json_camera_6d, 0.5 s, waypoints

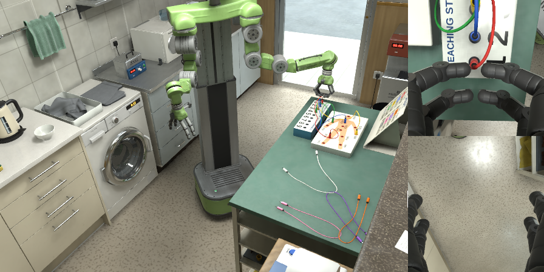R -120 -30 1981, 12 80 60, 70 36 -61, 126, tips 18 -74 147, 18 74 147, -18 74 147, -18 -74 147. L 761 -248 2340, -2 91 42, -83 -25 49, 10, tips 19 13 128, 18 -14 128, -18 -10 129, -18 10 129. Base. Camera 2111, -9 -81 -57
{"right": {"position": [-0.120, -0.030, 1.981], "rotation": [0.701, -0.490, 0.518, 0.703, 0.357, -0.614], "gripper": 0.126, "thumb": [0.018, -0.074, 0.147], "index": [0.018, 0.074, 0.147], "middle": [-0.018, 0.074, 0.147], "ring": [-0.018, -0.074, 0.147]}, "left": {"position": [0.761, -0.248, 2.340], "rotation": [-0.551, 0.340, -0.762, -0.834, -0.251, 0.492], "gripper": 0.010, "thumb": [0.019, 0.013, 0.128], "index": [0.018, -0.014, 0.128], "middle": [-0.018, -0.010, 0.129], "ring": [-0.018, 0.010, 0.129]}, "base": [0.000, 0.000, 0.000]}

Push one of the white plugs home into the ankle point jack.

{"right": {"position": [-0.119, -0.030, 1.981], "rotation": [0.701, -0.491, 0.518, 0.704, 0.357, -0.614], "gripper": 0.126, "thumb": [0.018, -0.074, 0.147], "index": [0.018, 0.074, 0.147], "middle": [-0.018, 0.074, 0.147], "ring": [-0.018, -0.074, 0.147]}, "left": {"position": [0.762, -0.258, 2.333], "rotation": [-0.551, 0.338, -0.763, -0.834, -0.253, 0.491], "gripper": 0.040, "thumb": [0.019, 0.029, 0.131], "index": [0.018, -0.031, 0.131], "middle": [-0.018, -0.028, 0.131], "ring": [-0.018, 0.029, 0.131]}, "base": [0.000, 0.000, 0.000]}
